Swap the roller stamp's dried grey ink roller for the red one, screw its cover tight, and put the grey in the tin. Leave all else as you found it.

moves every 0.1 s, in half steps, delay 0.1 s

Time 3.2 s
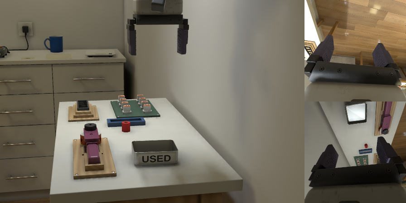C514 R506534473500600500402500481094e541463403 L396541481500600500402500481094e342503421

hold
B500500506
B500500521
B500500539
B500500549
B500500546
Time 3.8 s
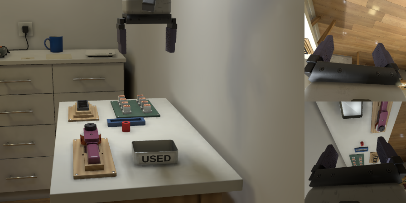C514 R498534481500600500403500474094e539463411 L388541481500600500403500474094e339503418

B500500532
hold
hold
hold
hold
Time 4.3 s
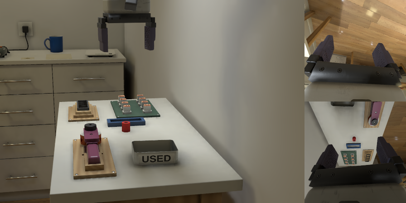C514 R490534487500600500406500467094e534463424 L380541479500600500406500467094e335503412

hold
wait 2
R500498500e503502501 L500498500e499508503
Re505504502 Le498516504
Re506504503 Le498522505
Re509504504 Le498524505
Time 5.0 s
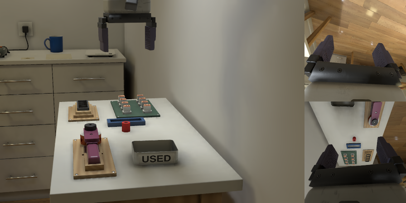C514 R490534487500600500406500467094e535464424 L380541479500600500406500467094e334506412

Re509508504 Le498528508
Re510508506 Le499532510
Re510508506 Le499534510
Re510508506 Le500534512
Re509512504 Le500534512
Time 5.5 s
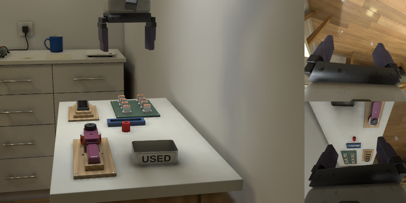C514 R489534487500600500406500467094e538466425 L380541479500600500406500467094e334514414

Re508514502 Le501534511
Re507518501 Le501532511
R500500500e504520500 Le501528511
Re503520498 Le500522509
R500502500e502518499 L500502500e498516508
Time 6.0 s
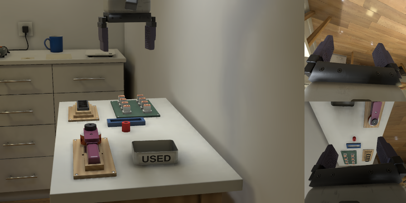C514 R490534487500600500406500467094e539471425 L380541479500600500406500467094e334522417

Re502514499 Le493508508
hold
hold
hold
hold
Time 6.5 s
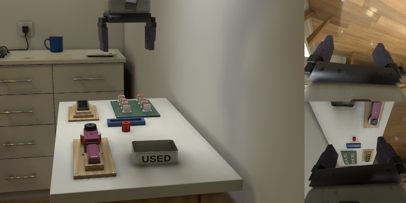C514 R490534487500600500406500467094e540472425 L380541479500600500406500467094e333523418

hold
R491514500500524500461
R483528498500550500500
R473540497500574500500e486548503
R469548497500588500500e476580495
R466554496500596500500
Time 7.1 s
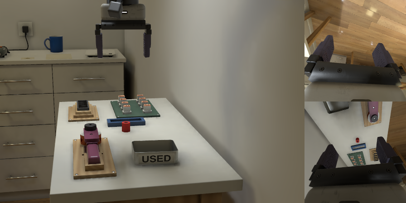C514 R486540487500600500400500506084e537482426 L380541479500600500406500467094e333523418

R466554496500598500500
R466554496500598500500
R467554498500598500500
R467554498500598500500
R466554496502598499500
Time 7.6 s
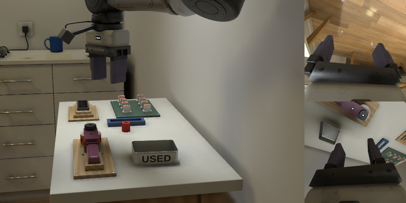C514 R477554487500600499440500580055e525505422 L380541479500600500406500467094e333523418

R466554496502598499500
R467552498501594502500
R472544500500580500500
R478532498500560500500
R488516500502534499500
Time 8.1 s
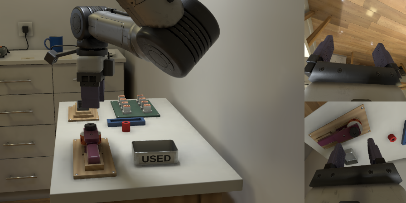C514 R469567486500600499516501599055e510523416 L379541479500600500406500467094e333523418

hold
hold
hold
R500504500500508500485
R500508500500516500500
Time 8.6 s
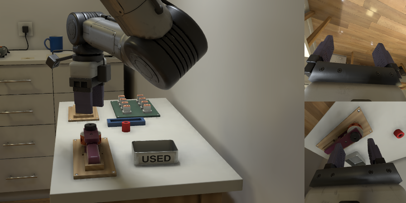C514 R468568486500600500526500597055e508524415 L380541479500600500406500467094e333523418

R500514500500522500500
R500516500500526500500
R500516500500530500500
R500514500500530500500
R500514500500528500500
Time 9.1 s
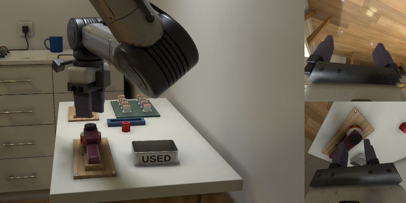C514 R468571486500600500547500588040e503528413 L380541479500600500406500467094e333523418

R500514500500522500500
R500520500500512500500
R500526500500504500500
R498526501
R498520501
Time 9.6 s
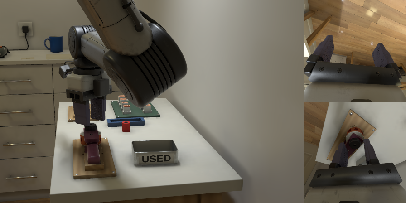C514 R468577486500600500558500581040e500531411 L380541479500600500406500467094e333523418

R500514500
R500510500e503496501
hold
hold
R500500500
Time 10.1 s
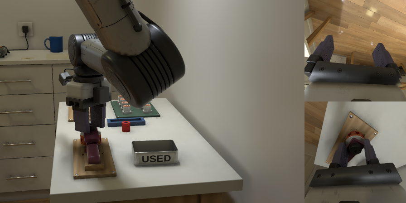C514 R467580486500600500558500581040e500530411 L380541479500600500406500467094e333523418

R500500500500500500460
hold
hold
hold
hold
hold
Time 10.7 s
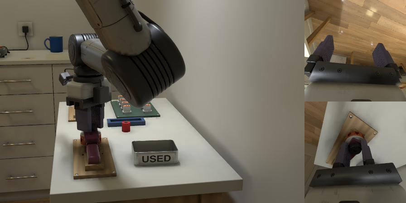C514 R467580486500600500558500581026e500530411 L380541479500600500406500467094e333523418

hold
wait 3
R500500500500456500500
R500500500500414500500
R502500499500392500500
R502500499500390500500
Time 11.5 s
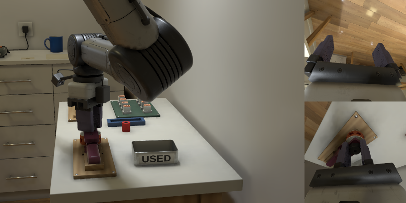C514 R467580486500600500524500597026e507525415 L380541479500600500406500467094e333523418

R500500500500390500500e549452539
R500500500500392500500
R501500502500392500500
R500500500500390500500
R500500500500390500500
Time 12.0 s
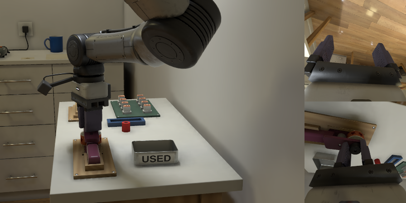C514 R467580486500600500432500573026e517514424 L380541479500600500406500467094e333523418

R500500500500390500500
R500500500500392500500 L500500500
R500500500502392499500
R500500500502390499500
R498500501500390500500
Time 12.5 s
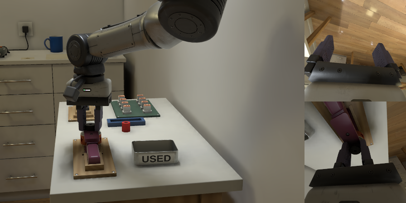C514 R468579486500600500401500485026e522505432 L380541479500600500406500467094e333523418

R500500500500392500500
R500500500500392500500
R500500500500390500500
R500500500500390500500
R500500500502390499500
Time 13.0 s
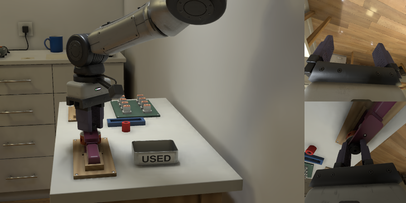C514 R468579486500600500458500409026e523499437 L380541479500600500406500467094e333523418

R500500500502392499500
R500500500500392500500
R500500500500390500500
R500500500500390500500
R500500500500390500500
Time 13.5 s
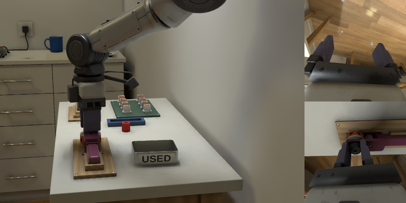C514 R468579486500600500552500414026e524494441 L380541479500600500406500467094e333523418

R500500500500390500500
R500500500500390500500
R500500500500392500500
R500500500500392500500
R500500500500390500500
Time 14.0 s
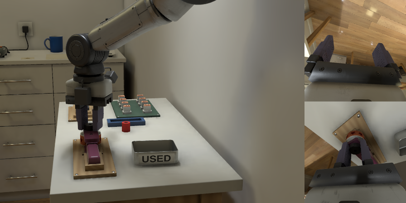C514 R468579486500600500600500495026e524491444 L380541479500600500406500467094e333523418

R500500500500394500511
R500500500500418500500
R500500500500448500500
R500500500500474500500
hold
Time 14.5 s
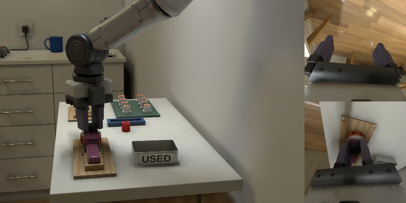C514 R467579486500600500580500560026e523489446 L380541479500600500406500467094e333523418

hold
hold
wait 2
R500500500500544500500
R500500500500588500500
R500500500500610500500
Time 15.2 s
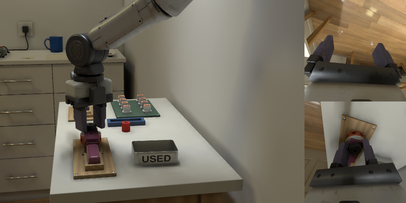C514 R468579486500600500589500546037e523490445 L380541479500600500406500467094e333523418

R500500500501610502500
R500500500500610500500
R500500500500612500500
R500500500500612500500
R500500500500610500500
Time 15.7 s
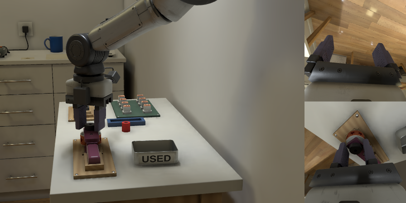C514 R468579486500600500587500451037e524493442 L380541479500600500406500467094e333523418

R500500500500610500500
R500500500500610500500
R500500500500612500500
R500500500500612500500
R500500500500610500500
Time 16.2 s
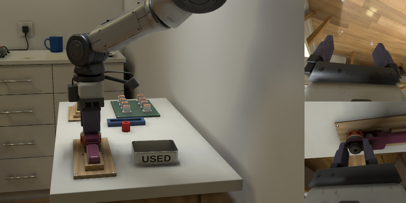C514 R468579486500600500506500400037e523497439 L380541479500600500406500467094e333523418

R500500500500610500500
R500500500500612500500
R500500500500610500500
R500500500500610500500
R500500500500610500500
